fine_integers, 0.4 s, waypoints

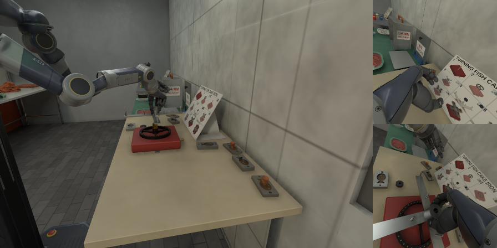R 575 186 183, -10 8 -99, 61 79 0, 24, tips 15 26 124, 26 67 126, 6 65 125, -10 43 56, -22 42 51. L 664 446 249, 77 -27 -57, -33 -95 0, 43, tips 15 -18 124, 24 -75 125, 6 -75 125, -10 -40 66, -21 -40 59. Base. Camera 554 -804 443, 18 93 -33, 98 -19 0
57532,18650,18347,-9685,-28626,-601,2445,1497,2637,12426,2558,6690,12566,627,6474,12493,-1005,4324,5579,-2177,4171,5104,66371,44581,24891,26227,-4379,13634,4282,1461,-1762,12415,2408,-7547,12488,648,-7541,12509,-992,-3996,6598,-2125,-3954,5920,0,0,0

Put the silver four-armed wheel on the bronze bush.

57524,18649,15423,-10681,-28348,-700,978,2054,6143,10918,2108,4453,11687,575,5103,11876,-1018,4354,5557,-2137,4170,5104,66305,44559,24951,26230,-4387,13645,4221,1486,-1744,12412,2405,-7551,12486,646,-7504,12503,-996,-3987,6596,-2099,-3958,5927,-3,4,-2
